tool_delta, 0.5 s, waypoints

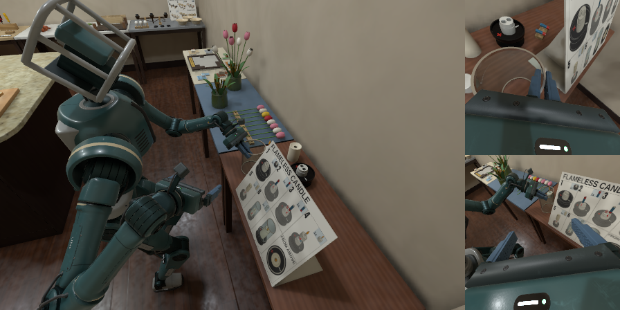R -92 481 402, 36 48 80, 92 -2 -40, 110. L 78 677 731, 63 57 -52, -64 1 -77, 9. Base. Camera 817, 0 68 73, 100 -1 0

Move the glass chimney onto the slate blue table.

L520497476501500500491
